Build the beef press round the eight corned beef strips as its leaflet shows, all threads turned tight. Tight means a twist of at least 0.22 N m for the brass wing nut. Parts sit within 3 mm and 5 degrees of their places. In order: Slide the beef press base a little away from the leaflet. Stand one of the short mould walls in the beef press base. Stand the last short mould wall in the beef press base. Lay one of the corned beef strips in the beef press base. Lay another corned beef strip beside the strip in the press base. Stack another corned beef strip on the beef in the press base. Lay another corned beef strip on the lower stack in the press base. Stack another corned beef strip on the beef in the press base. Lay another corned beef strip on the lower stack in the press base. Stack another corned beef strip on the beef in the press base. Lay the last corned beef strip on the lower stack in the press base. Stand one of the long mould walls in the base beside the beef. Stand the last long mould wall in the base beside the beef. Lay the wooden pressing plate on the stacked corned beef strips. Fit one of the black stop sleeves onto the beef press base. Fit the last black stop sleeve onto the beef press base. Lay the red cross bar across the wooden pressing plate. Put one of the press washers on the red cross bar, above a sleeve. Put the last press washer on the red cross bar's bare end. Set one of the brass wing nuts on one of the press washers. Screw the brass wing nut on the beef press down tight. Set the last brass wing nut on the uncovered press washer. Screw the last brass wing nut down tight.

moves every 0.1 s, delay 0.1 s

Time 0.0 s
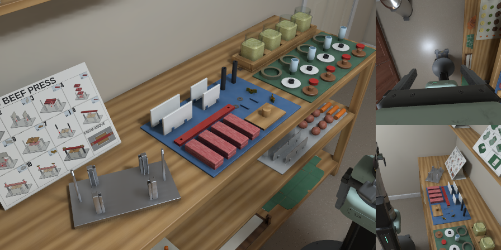C539 R582653364500600500428500569110e637594436

hold
R500498500
R500493500e500493500
R500486500e500485500
R500480500e500480500
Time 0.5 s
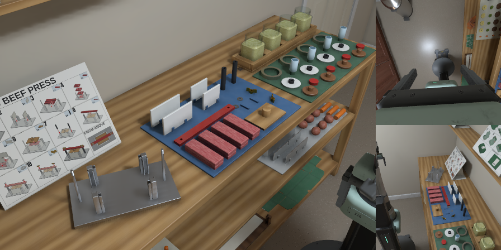C539 R582650364500600500428500569110e637593436

R500475500e500479500
R500475500e500479500
R500477500e500479500
R500480500e500479500
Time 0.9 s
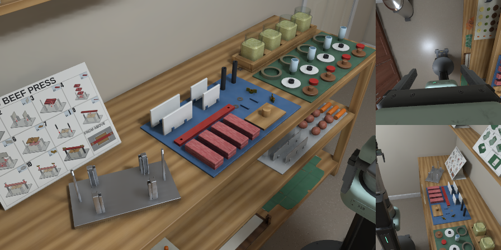C539 R582640364500600500428500569110e637584436

R500481500e500479500
R500480500e500479500
R500478500e500479500
R500478500e500479500
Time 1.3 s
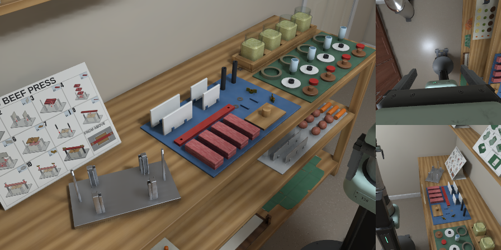C539 R582631364500600500428500569110e637575436

R500480500e500479500
R500482500e500479500
R500485500e500479500
R500491500e500486500
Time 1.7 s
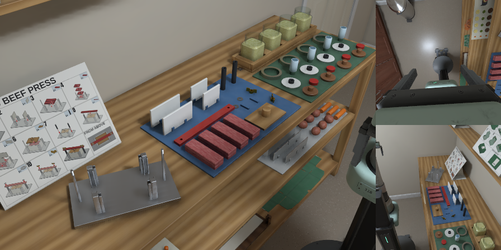C539 R582622364500600500428500569110e637566436

R500497500
hold
hold
hold
hold
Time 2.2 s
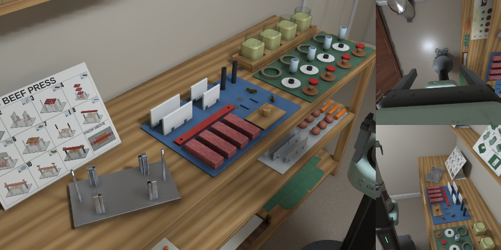C539 R582621364500600500428500569110e637562436

B501500494
B504500484
B508500471
B511500460
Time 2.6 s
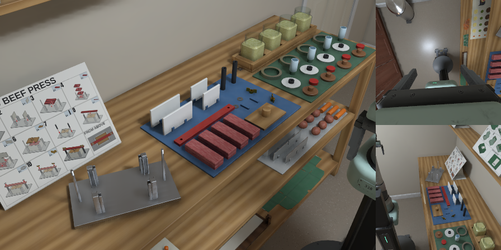C539 R578620365500600500430500571110e636562436

B513501449
B515501440
B517502434
B519504429
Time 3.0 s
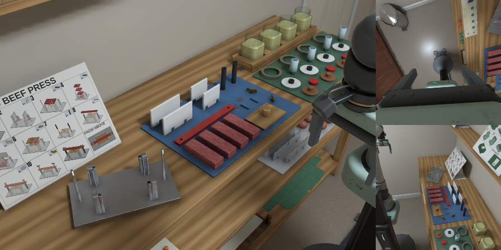C539 R560621374500600500442500582110e629562434

B520504425
B519505424
B518507425
B517507428
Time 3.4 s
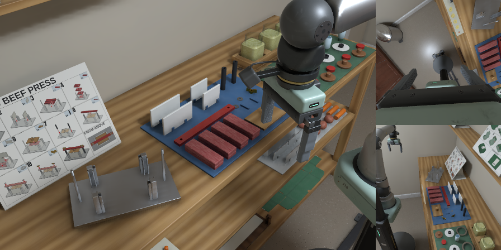C539 R539621390500600500463500593110e619562433

B516507434
B514508441
B511507450
B508506460
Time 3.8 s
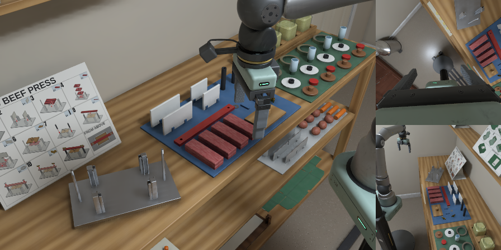C539 R525621405500600500481500598110e612562432

B505504472
B503502484
hold
hold
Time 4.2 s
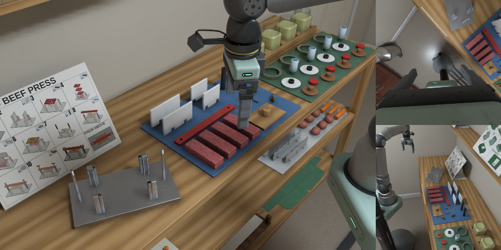C539 R521621412500600500489500599110e609562432

hold
hold
hold
R489506502500499502460
R475513505500499504460
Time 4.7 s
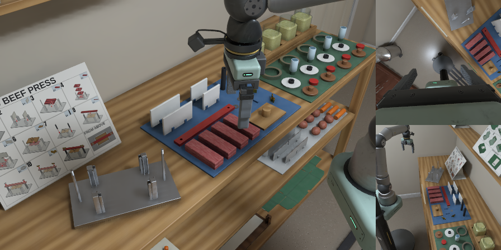C539 R521621412500600500489500599110e609562432

R462520508499499507460
R454524510499498509464
R451526511499498509500
R450527510499498509500
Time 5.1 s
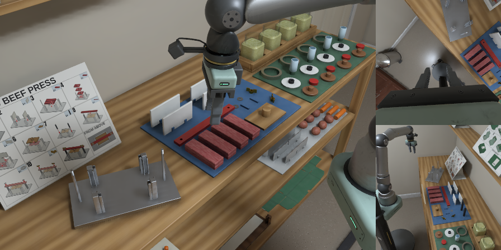C539 R506628415491600499486500599034e600564430

R450526510498497510500
R450525510498497510500
R450526510498498510500
R450526510499498510500
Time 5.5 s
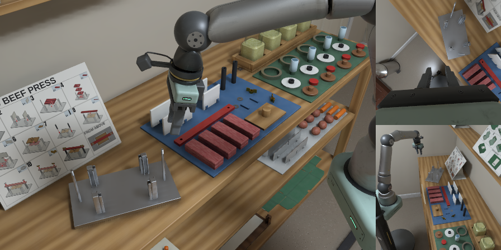C539 R484640419478597496483500598034e586569428

R450525510499498510500
R450526510498498510500
R450526510498498510500
R450525510498498510500
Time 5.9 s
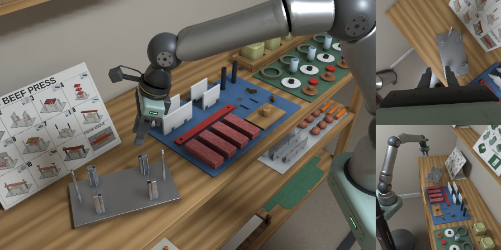C539 R462652423465593493480500598034e571577429

R450525509498498510500
R450525510498498510500
R450525510498497510500
R450525510497497510500
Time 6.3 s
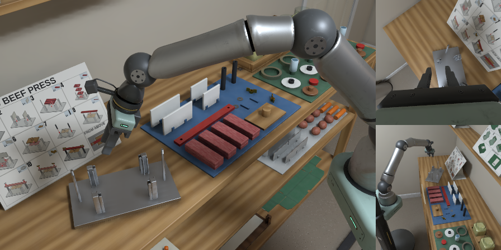C539 R440663427453588489477500597034e556590432

R450525510497498510500
R452524509498498509500
R460520507498498508500
R470515506498499506500
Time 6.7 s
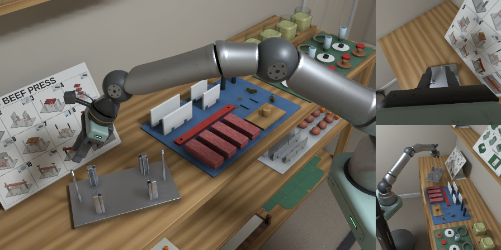C539 R419674431443581484473500596034e541609438

R484507503499500504500
hold
hold
hold
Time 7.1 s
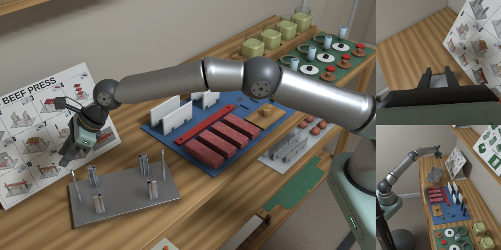C539 R411678432439577482472500596034e536619440

hold
R502509498
R505520496
R504531496
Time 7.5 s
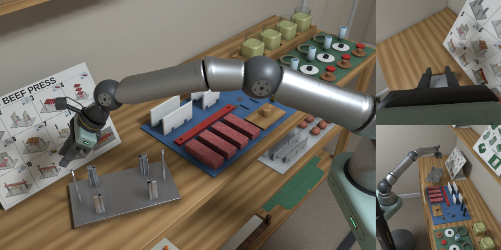C539 R411679432438577482472500596034e537619440

R501537498
R500541500
R500541500
R500540500
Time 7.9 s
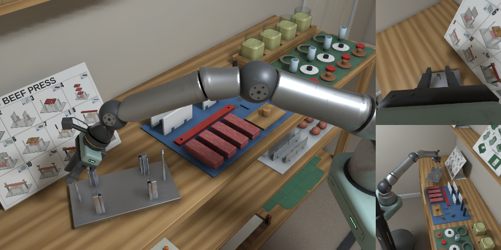C539 R412695431438577482472500596034e535623441

R500538500
R500529500
R500519501
R500509500
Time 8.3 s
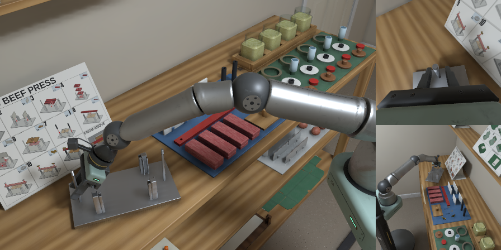C539 R412711431438577482472500596034e532632442

hold
hold
R500500500500499500466
hold
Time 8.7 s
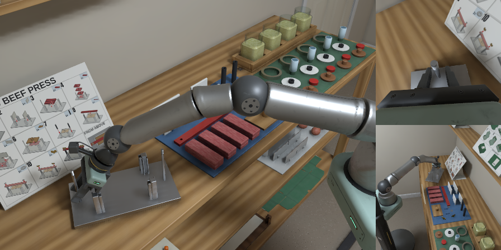C539 R412713431438577482472500596034e532633442

hold
hold
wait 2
R506500497
R512500493
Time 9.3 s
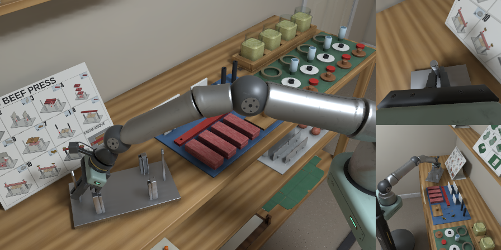C539 R412713431439577482471500596007e532633442

R518500488
R524500485
R527500482
R527500482
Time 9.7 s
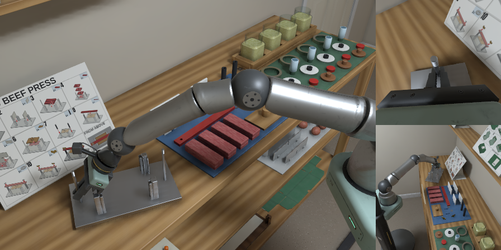C539 R414713430437576483474500597007e533628443

R527501481
R529501479
R528501480
R527501480
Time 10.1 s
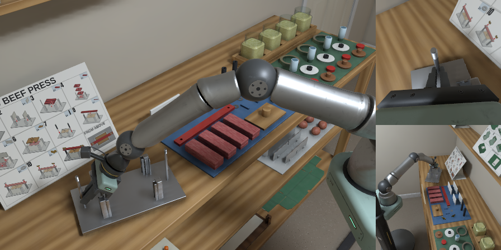C539 R421713426436575483474500596007e536621441

R520501482
hold
hold
hold
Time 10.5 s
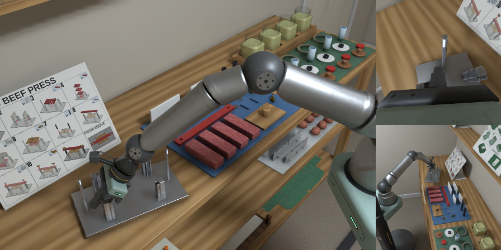C539 R428713421438576482471500596000e538616441

R501501497
hold
R500500500
hold
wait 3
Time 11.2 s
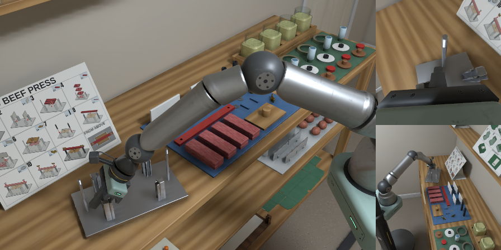C539 R428713421439577481471500596000e538616441

R500498502
R500494505
R502486509
R504479512
R504478508
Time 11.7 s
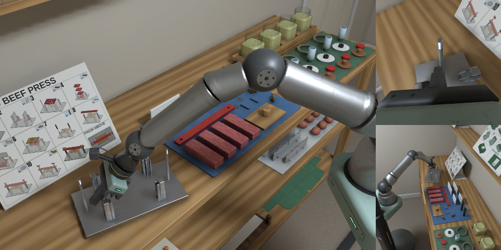C539 R428710424438577482471500596000e539614442

R503479505500499500534
R507474510500498499500
R514467521500497498500
R522471531501496498500
